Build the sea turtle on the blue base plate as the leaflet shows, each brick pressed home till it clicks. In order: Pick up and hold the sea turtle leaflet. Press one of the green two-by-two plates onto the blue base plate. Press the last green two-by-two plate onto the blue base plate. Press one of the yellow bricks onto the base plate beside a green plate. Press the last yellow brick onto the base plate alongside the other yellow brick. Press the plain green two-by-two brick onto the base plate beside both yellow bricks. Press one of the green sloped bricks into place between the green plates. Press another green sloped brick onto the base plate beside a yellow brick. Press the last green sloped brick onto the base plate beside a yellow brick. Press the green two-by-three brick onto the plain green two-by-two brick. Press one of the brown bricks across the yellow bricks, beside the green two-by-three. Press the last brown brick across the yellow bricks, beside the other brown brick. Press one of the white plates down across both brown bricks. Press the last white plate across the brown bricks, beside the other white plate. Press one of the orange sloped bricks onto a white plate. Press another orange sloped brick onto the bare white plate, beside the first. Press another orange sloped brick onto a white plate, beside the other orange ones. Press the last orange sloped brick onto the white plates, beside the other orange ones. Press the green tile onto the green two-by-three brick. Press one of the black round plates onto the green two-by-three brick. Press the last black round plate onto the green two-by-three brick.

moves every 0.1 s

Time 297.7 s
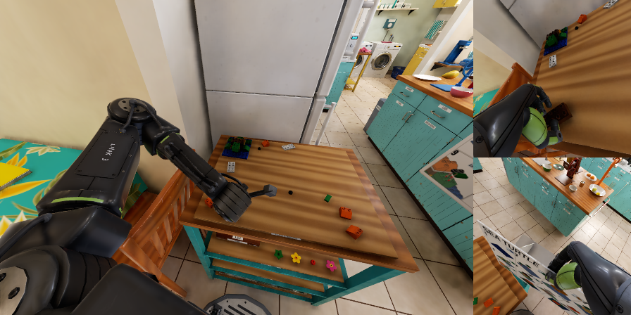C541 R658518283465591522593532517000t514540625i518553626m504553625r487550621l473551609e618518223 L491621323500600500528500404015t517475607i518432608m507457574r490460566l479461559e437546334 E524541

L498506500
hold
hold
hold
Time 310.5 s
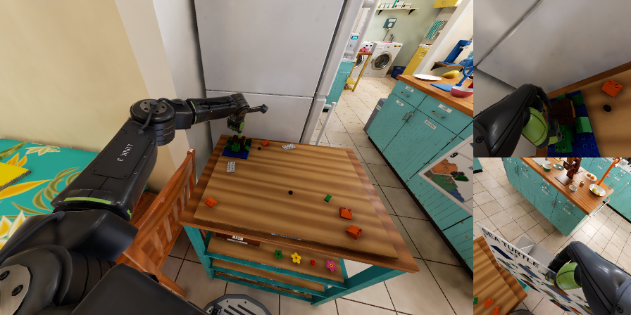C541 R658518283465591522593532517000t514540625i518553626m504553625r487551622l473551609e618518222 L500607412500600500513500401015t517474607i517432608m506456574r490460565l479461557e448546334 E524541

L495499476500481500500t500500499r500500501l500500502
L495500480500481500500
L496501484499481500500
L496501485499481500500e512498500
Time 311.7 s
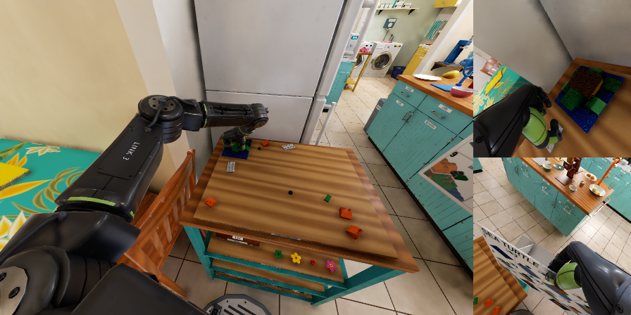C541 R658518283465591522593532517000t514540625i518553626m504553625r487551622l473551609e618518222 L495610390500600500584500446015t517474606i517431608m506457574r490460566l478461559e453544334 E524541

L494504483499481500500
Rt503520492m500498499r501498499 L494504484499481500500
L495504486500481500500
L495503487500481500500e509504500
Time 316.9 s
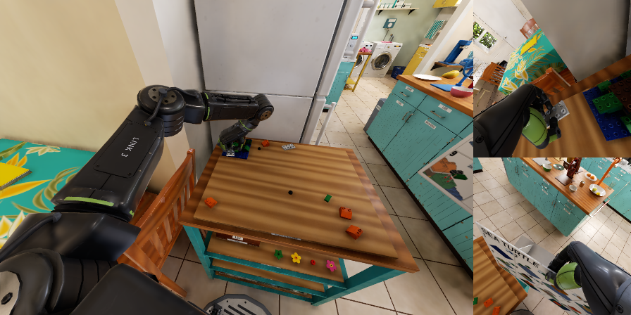C541 R658518283465591522593532517000t514540625i518553626m504553625r487551621l473551609e618518222 L491602377500600500600500494008t518470607i518438608m506456567r490459559l478460554e456538333 E524541

hold
hold
hold
hold
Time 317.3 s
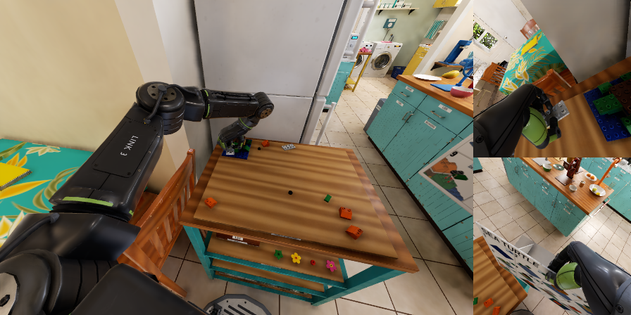C541 R658518283465591522593532517000t514540625i518553626m504553625r487551621l473551609e618518222 L491601377500600500600500495008t518470607i518438608m506456567r490459560l478460554e456537333 E524541

L499499499 B500500499
B501498490
B502496473
B503493455
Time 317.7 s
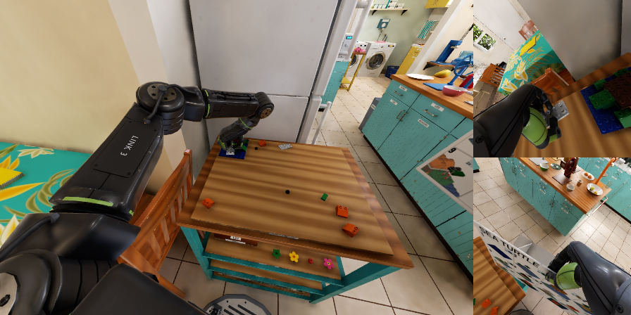C541 R658518283465591522593531517000t514540625i518553626m504553625r487551622l473551609e619518222 L492601377500600500600500495008t518470607i518438608m506456567r490459560l478460554e457537332 E524541

B504491443
B504490439
B504491440
B504492448
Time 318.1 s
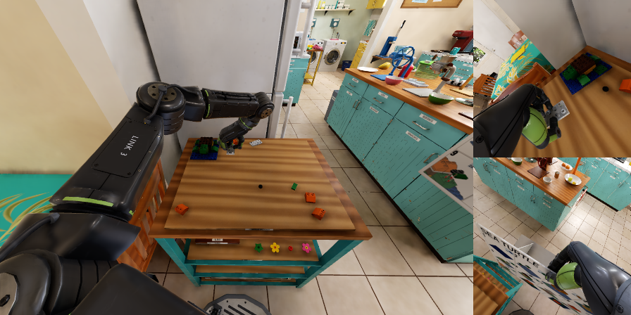C541 R658519283465591522593532517000t514540625i518553626m504553625r487551621l473551609e618518222 L491601377499600500600501495008t518470607i518438608m506456567r490459560l478460554e455537333 E524541

B503494463
B501497481
B503495489
B511484479
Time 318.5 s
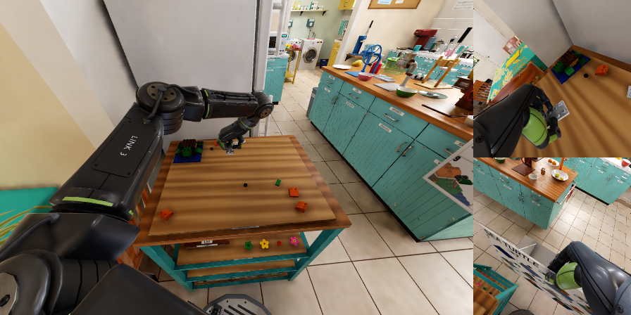C541 R657518283465591522593531517000t514540625i518553626m504553625r487550621l473551609e618518223 L491601378500600500600500495008t518470607i518438608m506456567r490459560l478460554e456537333 E524541

B520470460
B526461447
B527459445
B523464453
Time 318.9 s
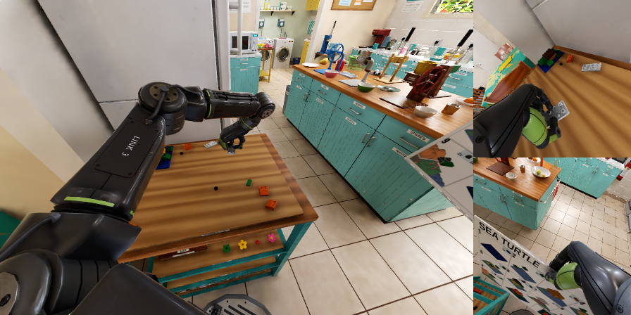C541 R659518283465591522593532517000t514540624i518553626m504553625r487551622l473551609e622518220 L493601377500600500600500494008t518470607i518438608m506456567r490459560l478460554e463537334 E524541

B516476468
B506491487
hold
hold
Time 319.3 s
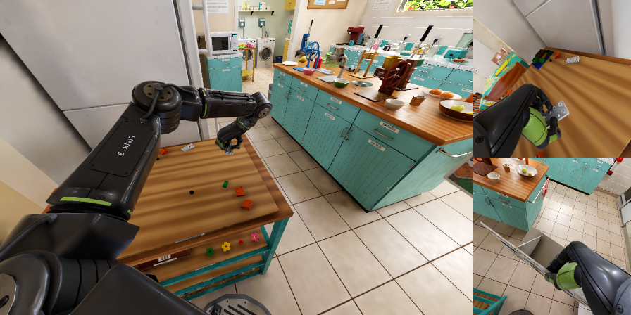C541 R656519283465591522593532517000t515540625i518553626m504553625r487550621l473551609e615518222 L489601377499600500600501495008t518470607i518438608m506456567r490459560l478460554e450536333 E523541

hold
hold
hold
hold
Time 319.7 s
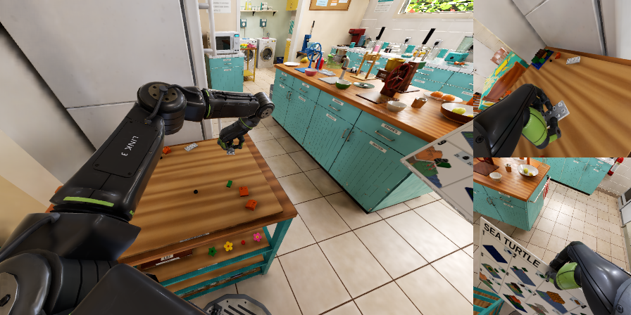C541 R658519283465591522593532517000t516541624i518554626m504553625r487550621l473551609e618518222 L492601377500600500600500494008t518470607i518438608m506456567r490459560l478460554e456537332 E524541

hold
hold
Rt501521491r500499500
R498498499 L496499500
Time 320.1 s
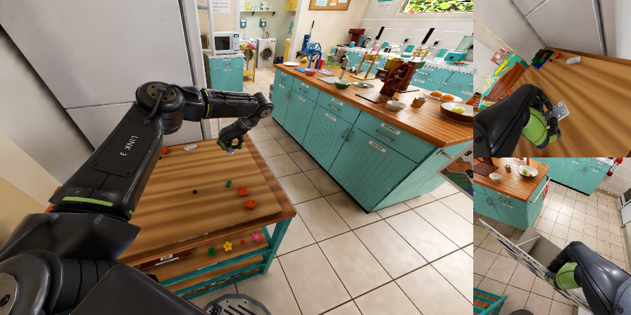C541 R658518283465591522593531517000t516540625i518554626m504553625r487550621l473551609e618518222 L491601377500600500600500495008t518470607i518438608m506456567r490459560l478460554e456537333 E524541

L488500500
L476501500500499500500
Rt500518492r500497499l501499500 L460501501500497500500
Ri502483493l499500500 L449501502500496500500
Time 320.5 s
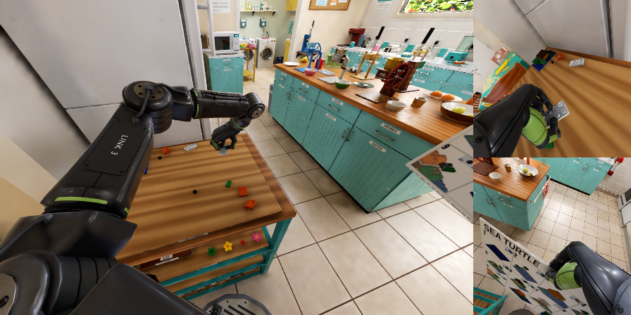C541 R658518283465591522593532517000t516542624i518555626m504554625r487551622l473551609e618518222 L484602378500600500600500496008t518470607i518438608m506456567r490459560l478460554e447536333 E524541

L445502503500495500500e460498496
Ri500485494l499500500 L445502503500496500500e462498494
Ri498489495 L447502503500496500500e463500492
L447503502500496500500e464502491
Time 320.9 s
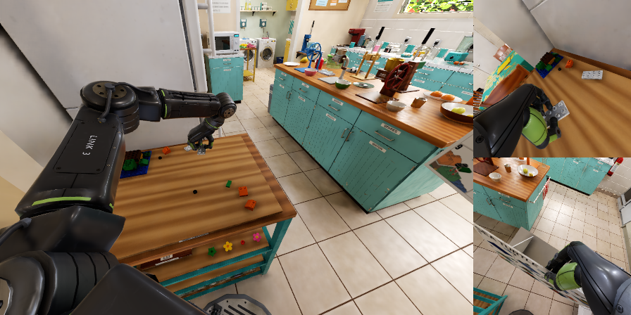C541 R658518283465591522593531517000t516539624i522553626m504553625r486551622l472551609e618518222 L461603379500600500600500502008t518470607i518438608m506456567r490459560l478460554e429536330 E524541

L446502502500496500500e466503490
Rr501496498l503499500 L446502503500496500500e467504488
Ri497487495l500499500 L446502503500496500500e470505488
L446502503500496500500e472504487
